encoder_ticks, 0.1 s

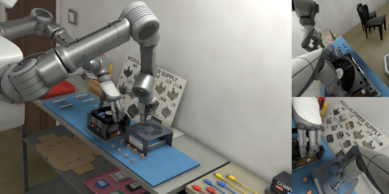R joints 117 44 -142 99 -131 7 -90, 645 -174 131, 0 0 -100, 87 49 0, 5, tips 16 35 134, 17 65 135, 7 47 80, -11 44 71. L joints 86 44 -95 106 102 -32 -20, 579 -7 105, -3 0 -100, 0 100 0, 104, tips 8 18 130, 25 -118 133, 6 -115 133, -11 -115 131. Torso joints 782. Base. Camera -435 -1270 922, 64 65 -41, 74 -67 9
3377,2548,430,3174,557,2125,1023,5,16,35,134,17,65,135,7,47,80,-11,44,71,3023,2545,967,3257,3204,1686,1823,104,8,18,130,25,-118,133,6,-115,133,-11,-115,131,782,0,0,2048

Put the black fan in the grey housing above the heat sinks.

3377,2547,429,3174,557,2125,1024,5,16,35,134,16,65,135,6,47,80,-11,44,70,3021,2547,961,3259,3203,1700,1817,103,11,-2,135,24,-111,135,6,-113,133,-11,-111,132,781,0,0,2048
